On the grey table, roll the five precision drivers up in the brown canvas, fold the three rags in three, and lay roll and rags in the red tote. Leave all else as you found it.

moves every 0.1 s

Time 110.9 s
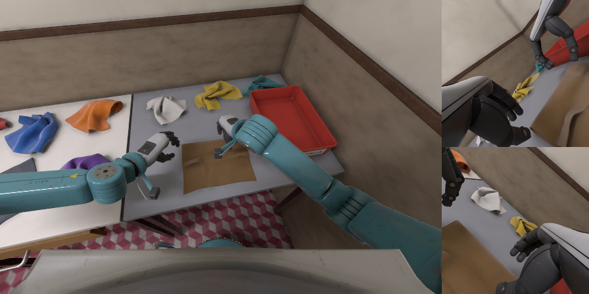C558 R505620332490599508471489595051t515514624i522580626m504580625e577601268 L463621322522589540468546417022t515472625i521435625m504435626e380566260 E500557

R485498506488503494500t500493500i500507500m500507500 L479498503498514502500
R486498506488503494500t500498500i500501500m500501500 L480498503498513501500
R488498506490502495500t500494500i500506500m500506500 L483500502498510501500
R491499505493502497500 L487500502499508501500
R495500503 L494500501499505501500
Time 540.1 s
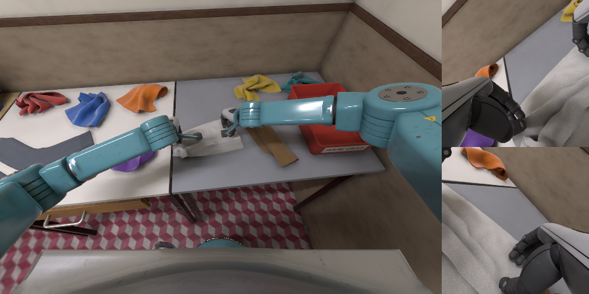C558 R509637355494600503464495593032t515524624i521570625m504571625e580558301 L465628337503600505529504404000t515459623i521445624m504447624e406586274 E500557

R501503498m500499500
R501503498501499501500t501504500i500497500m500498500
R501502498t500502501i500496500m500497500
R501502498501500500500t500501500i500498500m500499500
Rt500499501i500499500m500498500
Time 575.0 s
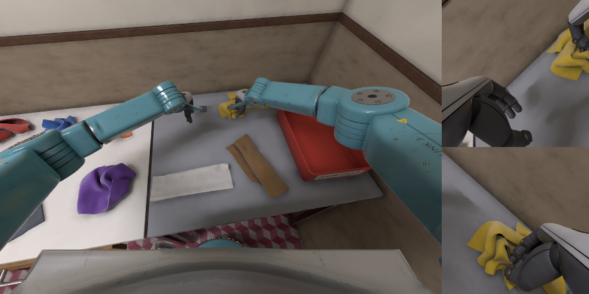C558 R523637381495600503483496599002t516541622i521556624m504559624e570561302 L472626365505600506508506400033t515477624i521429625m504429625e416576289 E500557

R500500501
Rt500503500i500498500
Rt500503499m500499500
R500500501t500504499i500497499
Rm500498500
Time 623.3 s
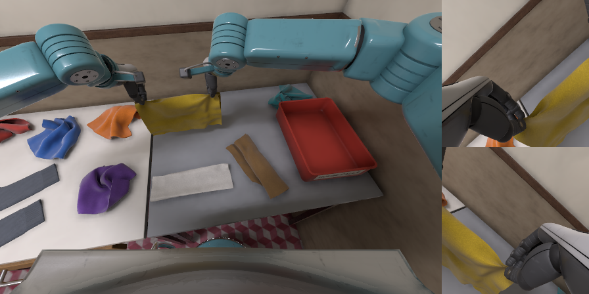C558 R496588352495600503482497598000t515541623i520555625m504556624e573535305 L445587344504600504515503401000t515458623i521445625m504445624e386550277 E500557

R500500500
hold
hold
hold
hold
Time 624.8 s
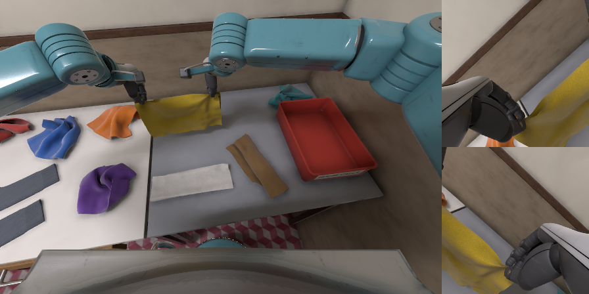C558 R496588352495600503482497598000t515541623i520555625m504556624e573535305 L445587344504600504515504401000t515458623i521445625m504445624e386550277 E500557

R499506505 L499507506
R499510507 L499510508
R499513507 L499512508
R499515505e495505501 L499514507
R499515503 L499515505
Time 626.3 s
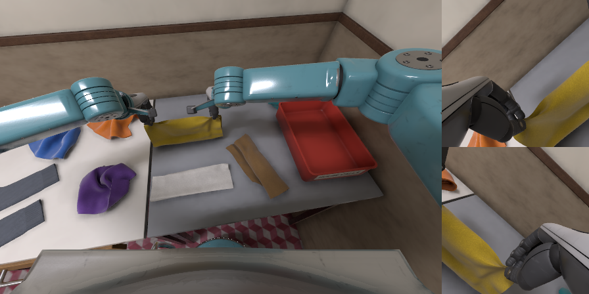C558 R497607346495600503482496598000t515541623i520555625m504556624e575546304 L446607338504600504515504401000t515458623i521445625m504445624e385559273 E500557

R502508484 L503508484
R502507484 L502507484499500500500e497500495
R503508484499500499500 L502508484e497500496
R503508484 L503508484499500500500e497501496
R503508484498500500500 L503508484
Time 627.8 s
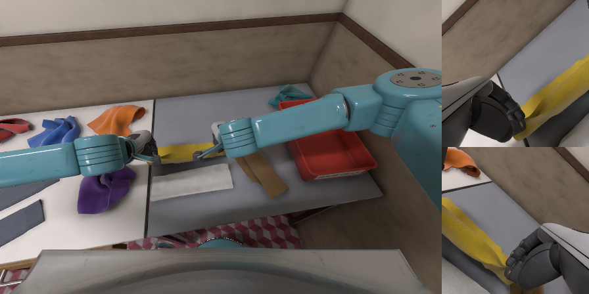C558 R501618321496600499482500598000t515541623i520555625m504556624e579553302 L450618314505600501515500401000t515458623i521445625m504445624e382564265 E500557

R501502492 L501502492
R500501495 L501501496
hold
hold
hold
R500500502 L500500502
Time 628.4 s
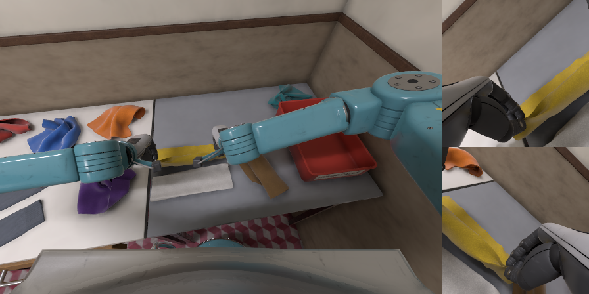C558 R501619318496600499482500598000t515541623i520555625m504556624e579553302 L450618311504600501515500401000t515458623i521445625m504445624e382564264 E500557

R500499505499501500500 L500499505500501500500
R500499507498502500500 L499499508499502500500
R499499509498503500500 L499499509499502500500
R498499510498502500500 L499499511499502500500
R498500511498501499500 L499499512498501500500
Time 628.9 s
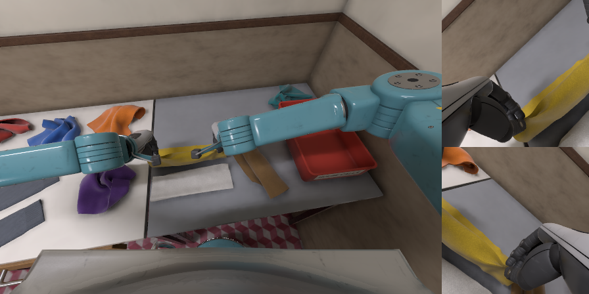C558 R501618322496600496485503599000t515541623i520555625m504556624e579553302 L450618315504600499512499401000t515458623i521445625m504445624e382563266 E500557

R499501511497500499500 L498500512498501500500
R499502511497500500500 L498501512498500499500
R498503511497500500500 L498502513497500499500
R498504511497500500500e495497502 L498503513496500500500
R498505511496500500500 L498504512496500500500e503496507
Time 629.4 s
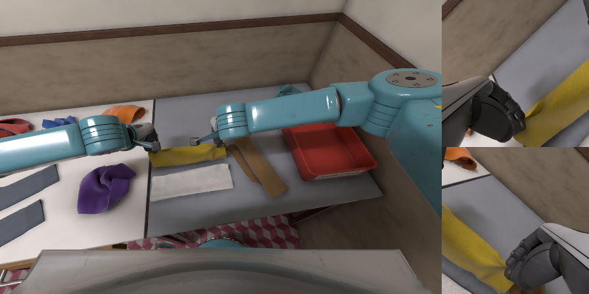C558 R500619328497600491485509598000t515541623i520555625m504556624e577552303 L449619321505600493511493401000t515458623i521445625m504445624e383563268 E500557

R499505510497500499500 L498504511496500499500
R499506509497500499500 L498505511497500499500
R499507509497500500500 L498507510497500500500
R499508509497500500500 L499507510497500500500
R498508508498500500500 L499507510497500499500
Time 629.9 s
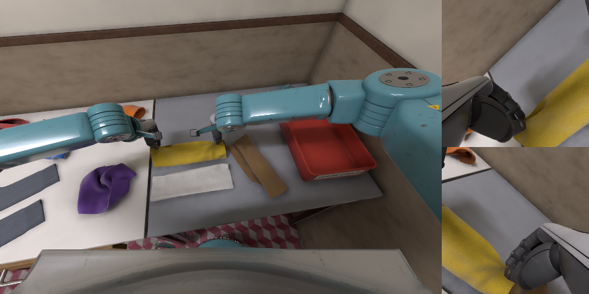C558 R500623332498599485485515598000t515541623i520555625m504556624e575553303 L448622326506599487511487402000t515458623i521445625m504445624e385562271 E500557

R498508508498500500500 L498508509498500499500
R499508507498500500500 L498509508498500500500
R499509507498500499500 L499510508497500500500
R499510506498500499500 L499510508497500500500
R499510506497500500500 L499511507497500500500
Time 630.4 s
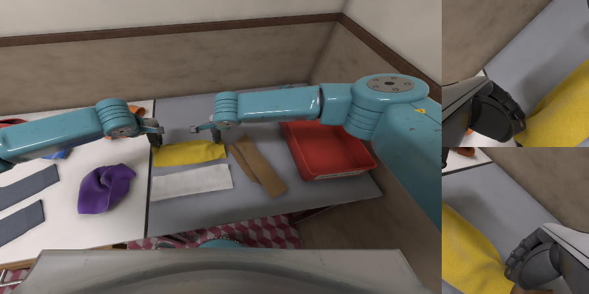C558 R499628336499598480485519597000t515541623i520555625m504556624e571555303 L447627331507598482511481402000t515458623i521445625m504445624e387564273 E500557

R500510506497500500500 L499511506498500500500
R500510505 L499511505498500500500
R499510504498500500500 L499511505497500499500
R499509504498500500500 L500511504
R499508503498500499500 L499509503498500500500
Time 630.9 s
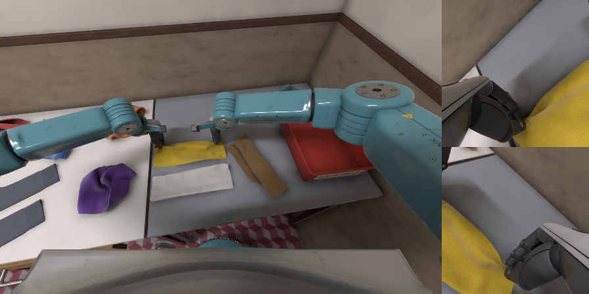C558 R498633338499597476485524596000t515541623i520555625m504556624e569558302 L447632334507597477511477403000t515458623i521445625m504445624e390566275 E500557

R500507502 L499508502
R500506502499500500500 L500506502499500500500
hold
hold
hold
hold
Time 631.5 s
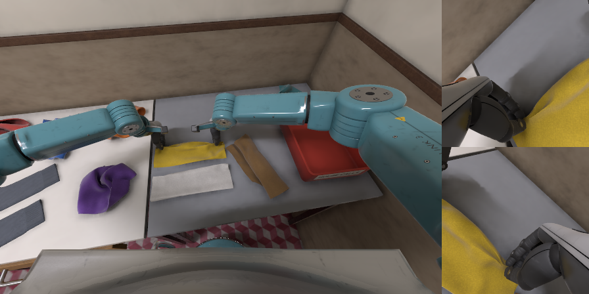C558 R498635339499597474486525596000t515541623i520555625m504556624e567560302 L447635334507597475511475404000t515459623i521445624m504445624e391567276 E500557

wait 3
R500499502t501505499i500496499 L500500502499500500500t501496499i500504499
R499499504t501500500i501500500m500502501 L499499503500500500500t501501500i500501500m500498501
R499498504502500500500t500492501i501506500m500506501 L499498504503500500500t500509501i501494500m500493501
R499497503505500501500t500493501i500506500m500504501 L499498504506500501500t500508501i500495500m500495501
R500496504508500501500t500488502i500511501m500508501 L500496503508500501500t500512502i500489501m500492501
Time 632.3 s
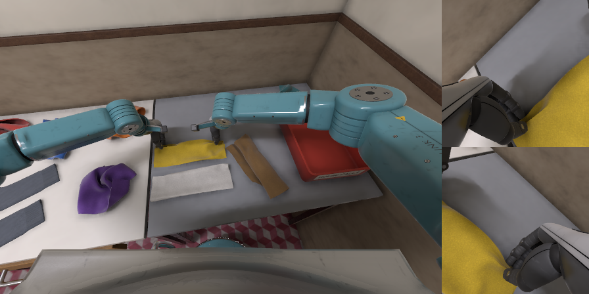C558 R498634341499597477485522596009t515536623i521559625m504560625e568559302 L447635336507598479511478403009t515464623i521442625m504440625e391567276 E500557

R500495504509500501500t500495501i500504501m500503501e505495502 L500494504509500501500t500505501i500496501m500497500
R499492504510500501500t500492500i500507500m500507500 L499492505509500501500t500508500i500492500m500493500e495497497
R499489505509500501500t500498500i500501500m500502500 L499490505509500501500t500502500i500499500m500498500
R499485507509500502500t500493500i500507500m500506500 L500485506510500501500t500507500i500494500m500494500
R499483508509500502500i500505500m500505500 L500483507509500501500i500495500m500495500
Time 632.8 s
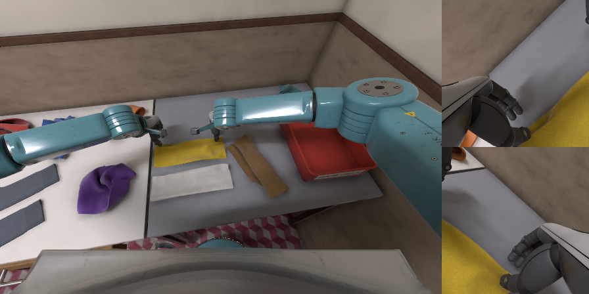C558 R497629344496600494485505599025t515527624i521566625m504567625e570557303 L446629339505600496511495401025t515473624i521434625m504433625e389566274 E500557

R499482508510500501500m500504500 L499481509509500501500m500496500
R499483508509500501500 L499482509509500501500
R499489506505500501500 L499489506
R500496503 L500496502502500500500
hold
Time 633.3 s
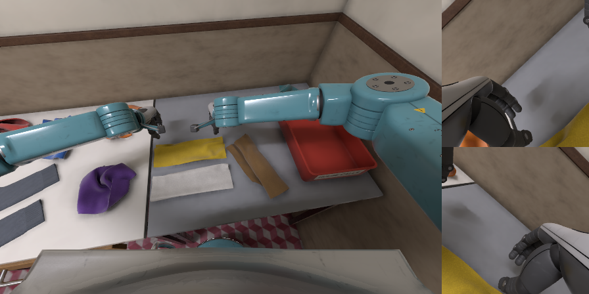C558 R497622348494600506485493599033t515523624i521571625m504571625e572555303 L446622343503600507511507401033t515477624i521429625m504429625e387565273 E500557

hold
B501499500
B507493504
B517484510
B525478514
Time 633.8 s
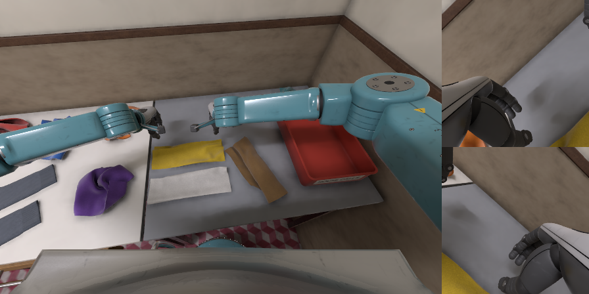C558 R497622348495600506485493599033t515523624i521571625m504571625e571555302 L446622343504600508511507401033t515477624i521429625m504429625e387565272 E500557

B525479513
B515487508
hold
hold
hold
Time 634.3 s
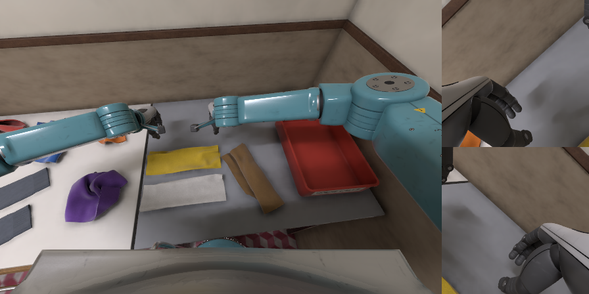C558 R497622348495600506485493599033t515523624i521571625m504571625e572555304 L446622343504600508511507401033t515477624i521429625m504429625e388565273 E500557

hold
hold
hold
hold
hold
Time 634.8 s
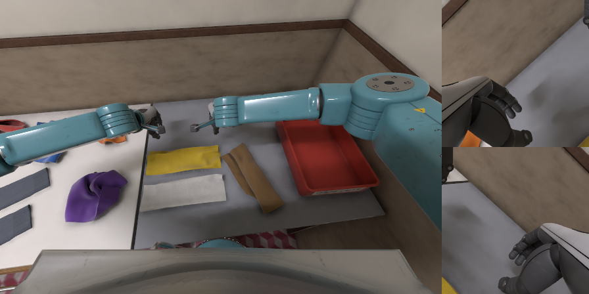C558 R497623348495600506485493599033t515523624i521571625m504571625e572555303 L446623343504600508511507401033t515477624i521429625m504429625e387565273 E500557

R505498502500501500500 L501500501
R511495503500503500500 L502500503500501500500
R517493505500504499500 L504500505500502500500
R521492506500505499500 L505500505500502500500
R525491507500507499500 L506499506500503500500
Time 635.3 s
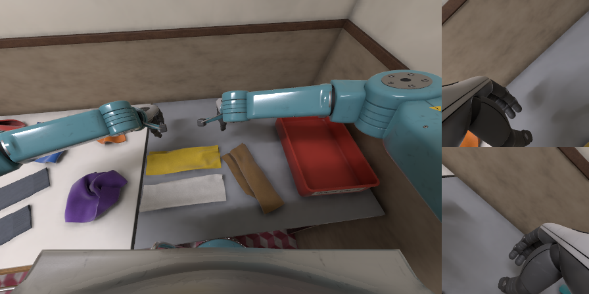C558 R505619350496600506492493599033t515523624i521571625m504571625e576553303 L448623345504600507509507401033t515477624i521429625m504429625e389565274 E500557

R528490508500508499500 L506499507500503500500
R529491508500508499500e516491498 L506500507500503500500
R529492508500508499500e516490498 L506500507500503500500
R529493508500509499500 L506500507500503500500
R530494508500509499500 L506500507500503500500
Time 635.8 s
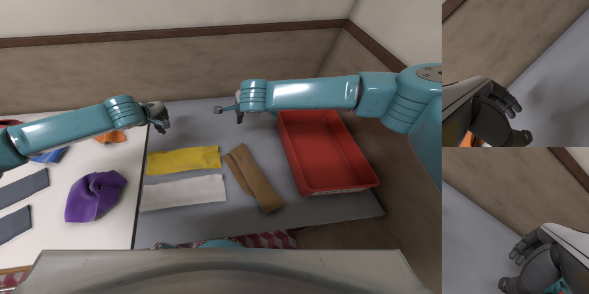C558 R520615355498600507507493599033t515523624i521571625m504571625e585549301 L451622349504600507503507400033t515477624i521429625m504429625e391565277 E500557

R529495507500509499500 L506500507500503500500
R530496507500510499500 L506500507500503500500
R530496507500510499500e512495496 L506500507500503500500
R530497507500511499500e511494496 L506500507
R527497507500510499500 L505499506500502500500
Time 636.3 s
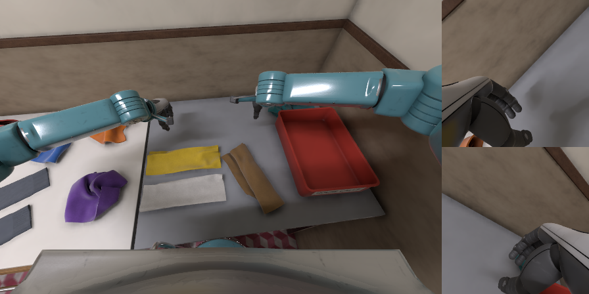C558 R535613358501600507524493597033t515523624i521571625m504571625e592548299 L454622352504600507498507400033t515477624i521429625m504429625e394566279 E500557

R525498506500509499500 L505500506500503500500
R520499504500507500500 L504500505
R515499503500506500500 L503500504
R508499502
R503500501
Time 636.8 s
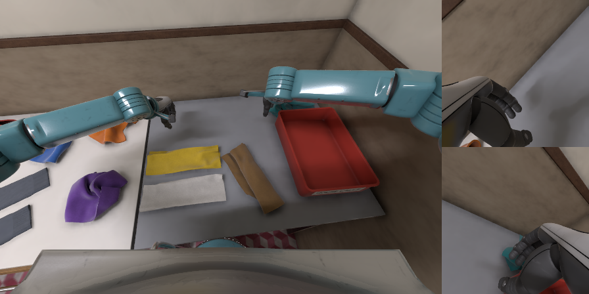C558 R544612361502600507535493593033t515523624i521571625m504571625e596547297 L456622354504600506496507400033t515477624i521429625m504429625e396566281 E500557

L500500500500501500500
hold
hold
R503500504500504501500
R507500510501507502500
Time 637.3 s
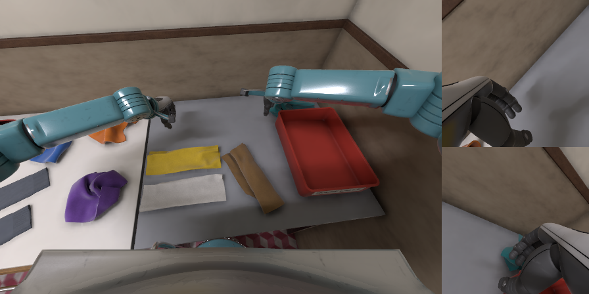C558 R545612362502600507539493592033t515523624i521571625m504571625e596548298 L456622354504600506495507400033t515477624i521429625m504429625e395566281 E500557

R511501515502510503500
R513502518502512503500t500501500
R515503520502513503500i500499500
R515504521502513503500i500501500
R515506520503512503500i500499500m500499500e491503503
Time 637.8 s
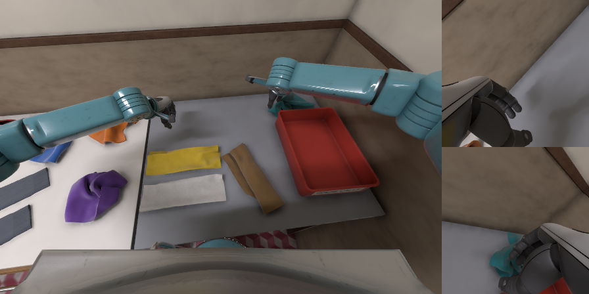C558 R553614372498599510558493581032t515524624i521571625m504571625e593550298 L456622354504600506495507400033t515477624i521429625m504429625e395566281 E500557

R513507519503510503500i500501500
R513507518502508503500t500504500i500497500
R511508516501506502500t500501500i500499500
R510509515501504501500
R509512515t500498500
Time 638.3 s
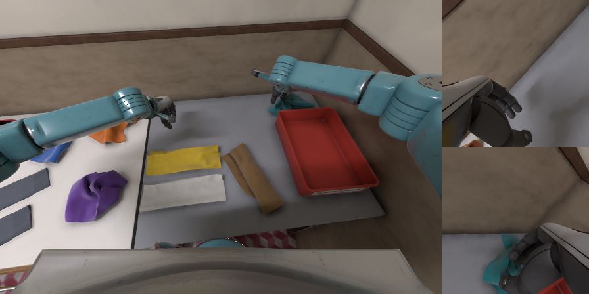C558 R559619381495599513568494573029t515525624i521569625m504570625e588553300 L456622354504600506495507400033t515477624i521429625m504429625e395566281 E500557

R508517514
R507521513
R506524509
R503524506
R501523502
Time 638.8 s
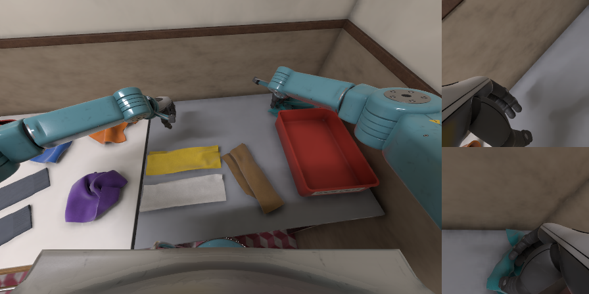C558 R561630386495599513568494573031t515524624i521570625m504570625e580560300 L456622354504600506495507400033t515477624i521429625m504429625e395566281 E500557

R500520501
R500516500
R500513500
R500507500
R500503500
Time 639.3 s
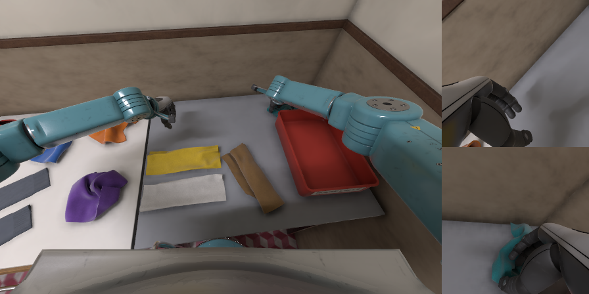C558 R562636387496599514568493573030t515524624i521569625m504569625e576564300 L456622354504600506495507400033t515477624i521429625m504429625e396566281 E500557

hold
Rt500502500
Rt500506499i500497499m500499500
Rt501510498i500495499m500498500
Rt501510498i500494499m500497500
Ri500495499
Rt500505499m500497500
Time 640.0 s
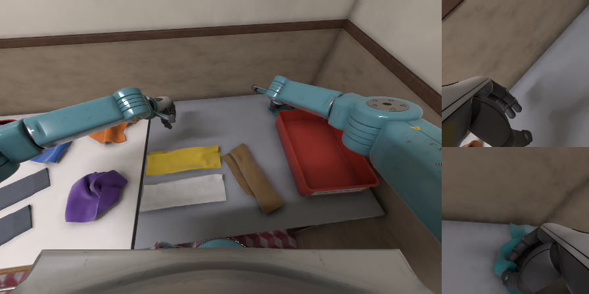C558 R562636387496599514568493573016t516534623i521564624m504567624e576564300 L456622354504600506495507400033t515477624i521429625m504429625e396566281 E500557

R500502500i500497500
Rm500498500
Rt500502500i500498500m500498500
Rt500503500i500498500m500497500
Ri500498500
R500502500i500497500m500497500
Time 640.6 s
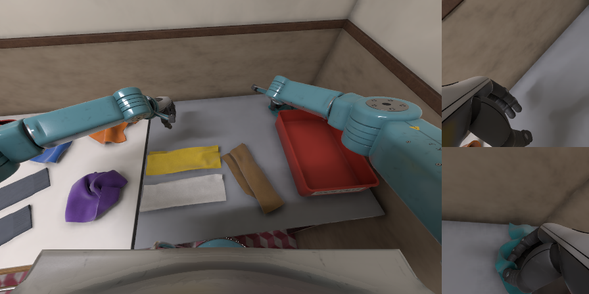C558 R562636387496599514568493573010t517537622i521561624m504564624e576564300 L456622354504600506495507400033t515477624i521429625m504429625e396566281 E500557

Rt499503499m500497500
Ri500497499m500497500
R500502499t500504499m500497500
hold
hold
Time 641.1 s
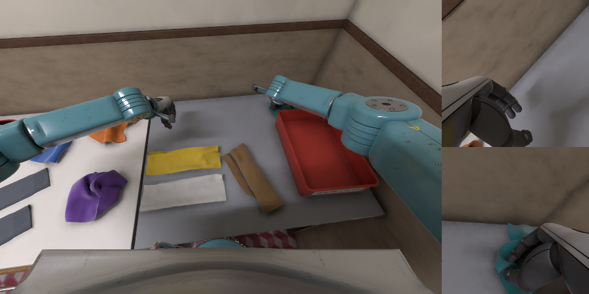C558 R562636387496599514568493573006t516539622i521558624m504562624e576564300 L456622354504600506495507400033t515477624i521429625m504429625e396566281 E500557

Ri500498500m500498500
Rm500497500
R501502500t500503499
Ri499497499
Rt500504499
hold
R499502499
R498498498m500498499
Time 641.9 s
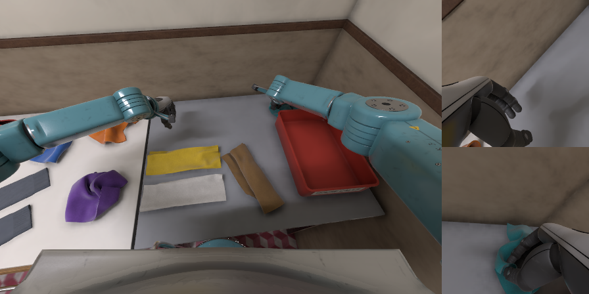C558 R562636387496599514568493573004t516540622i520557624m504560625e576564300 L456622354504600506495507400033t515477624i521429625m504429625e396566281 E500557

R496494497e505493502
R495491497
R494490497
R494490497
R495490498m500498500
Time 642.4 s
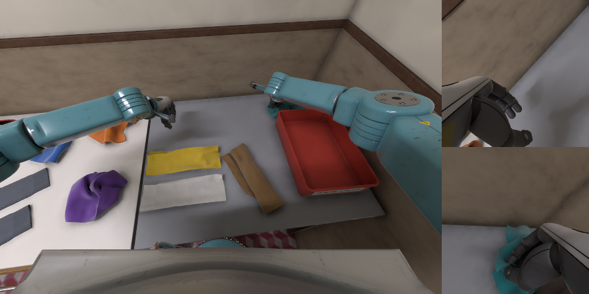C558 R559633386496599513568493573003t516540622i520557624m504559624e578561300 L456622354504600506495507400033t515477624i521429625m504429625e395566281 E500557

R497494499
hold
hold
Rt500504499i500497499
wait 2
R496497499m500498499 L499500500
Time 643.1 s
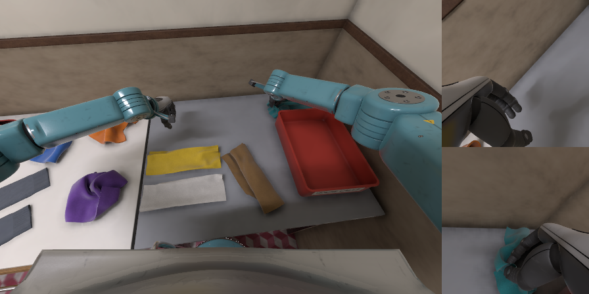C558 R558630385496599513568493573002t516541622i521557624m504559625e579560301 L456622354504600506495507400033t515477624i521429625m504429625e395566281 E500557

R491494498500499500500 L497500500
R486491498500498499500 L496500500
R482489497 L495500500
R478487496499498500500 L495500500500501499500
R476486496499497500500 L494500500
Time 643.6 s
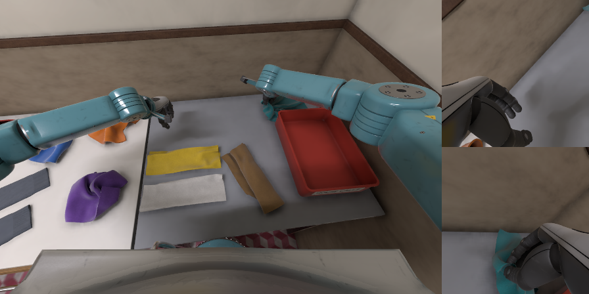C558 R549625384496599513565493575002t516541622i521557624m504558624e577558301 L453622354505600506494507400033t515477624i521429625m504429625e394565280 E500557

R475487495499496499500 L494500500500501500500
R475488495500497499500e491492504 L493500501500501500500
R475490495500497500500e490492504 L493500501
R474492495499496500500 L494500500500501500500
R473492494499496500500 L494500500
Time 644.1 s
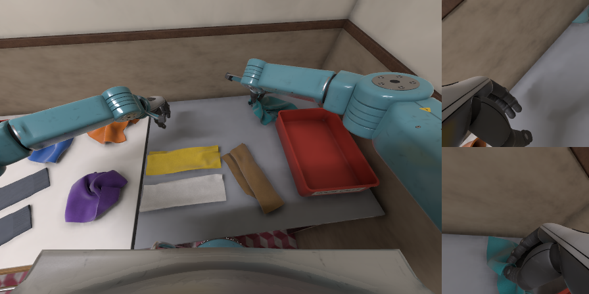C558 R536619381496599512560493580002t516541622i521557624m504558624e572554303 L450622354505600506492507401033t515477624i521429625m504429625e392564278 E500557

R473492494500496500500 L494500500500501499500
R473493494500495500500 L494500500500501499500
R472494493499495499500 L494500500500501500500
R472495493499495499500 L494500500500501500500
R472495493500495500500 L493500501
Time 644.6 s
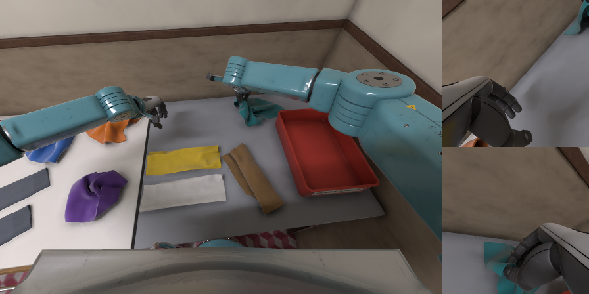C558 R521616377496599511553493585002t516541622i521557624m504558624e565554304 L447622354506600506491507401033t515477624i521429625m504429625e390563277 E500557

R473496492500495500500 L493500501500501500500
R473498491500494500500e487496501 L494500500
R473499491500494500500 L494500500500501499500
R475500491500494499500 L494500500500501499500
R475500489499493499500 L494500500500501500500
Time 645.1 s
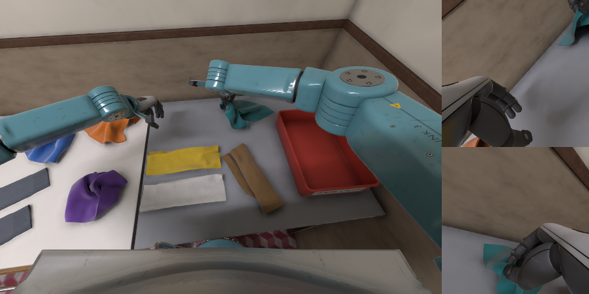C558 R507615372496599510543493590002t516541622i521557624m504558624e558553304 L444622355507600506489507401033t515477624i521429625m504429625e388562275 E500557

R475501487499493500500 L494500500500501500500
R475502486500493500500 L494500500500501500500
R476503485500492500500 L494500500500501500500
R478504485500492499500 L494500500500501499500
R481504486500493499500e494508497 L495500501
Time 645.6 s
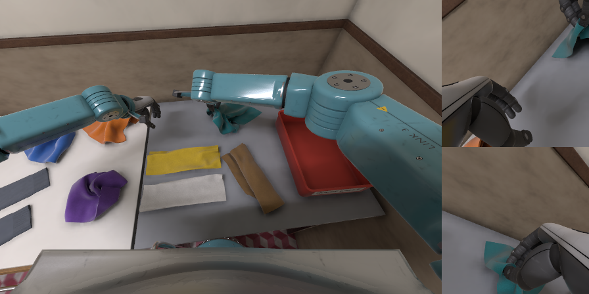C558 R494616364495599509530493595002t516541622i521557624m504558624e554554303 L440622355508600506487507401033t515477624i521429625m504429625e387562274 E500557

R484504488500495500500e495511497 L496500500500501500500
R488503491500496500500e497509497 L497500500
R493502495
R498501499500499500500
L500500500
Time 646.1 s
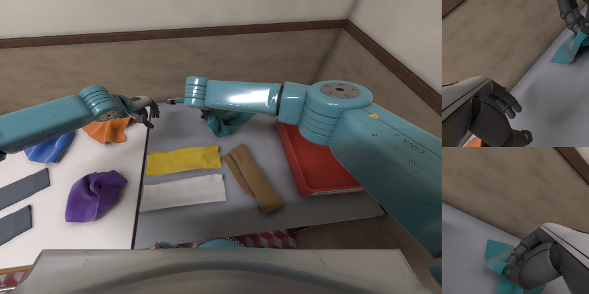C558 R490617361495599509525493596002t516541622i521557624m504558624e552558302 L439622355508600506486507401033t515477624i521429625m504429625e386561273 E500557

R501500500
hold
hold
R495501499500499500500 L498499500
R490502498e491506497 L496498500
R485503496500498499500e487510495 L494497499500500499500
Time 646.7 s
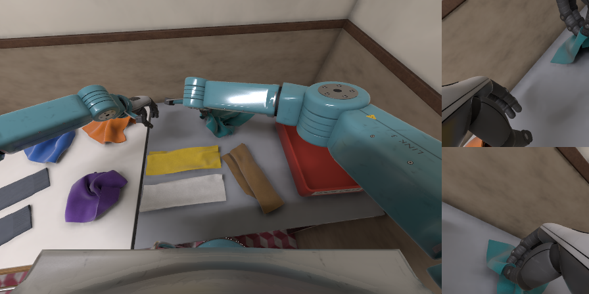C558 R489618361495599509525493597002t516541622i521557624m504558624e550559301 L439622355508600506486507401033t515477624i521429625m504429625e385561273 E500557

R481504495500496499500 L493497499
R479507494500495499500 L492497499
R479509494500495499500 L491496499500500499500
R481511492500495500500 L490496499
R483512492500494500500 L490495499500500499500e494492496
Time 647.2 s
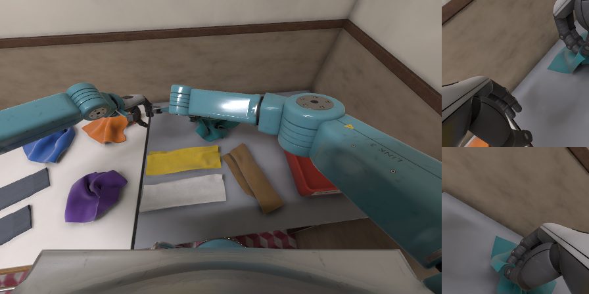C558 R478622357496600508516493598002t516541622i521557624m504558624e542562298 L434620354509599506487507401033t515477624i521429625m504429625e383559270 E500557

R484514491500494499500 L491496499
R486517491499494499500 L491496499500500499500
R488518491499494500500e492513491 L491496498
R492518492499494500500e495514492 L491496499
R494516492499495500500 L493497499
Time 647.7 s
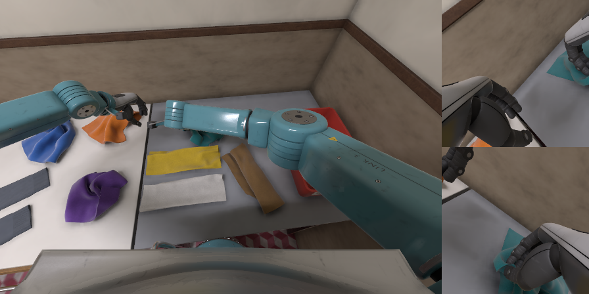C558 R472629353496600506506494600002t516541622i521557624m504558624e537567294 L430618353511599506487507401033t515477624i521429625m504429625e381556268 E500557

R495512494500496500500 L495498500
R498507497 L498499500500500499500
R500503499500499500500
L500500500
hold
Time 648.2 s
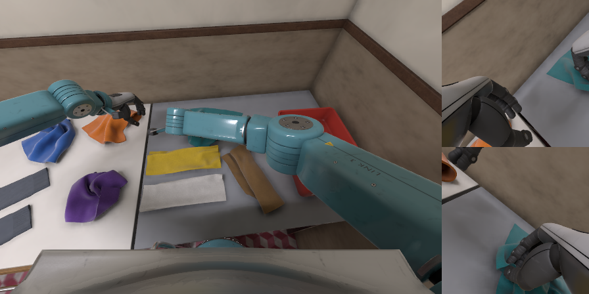C558 R470634351496600506501494600002t516541622i521557624m504558624e537569293 L428617353511599506487507401033t515477624i521429625m504429625e380555267 E500557

hold
Rt499501500i500499500m501500500
Rt499495501i500502501m500502501 L500500500
Rt499491502i501505502m500504501
Rt499491502
hold
Ri500502500m500502500
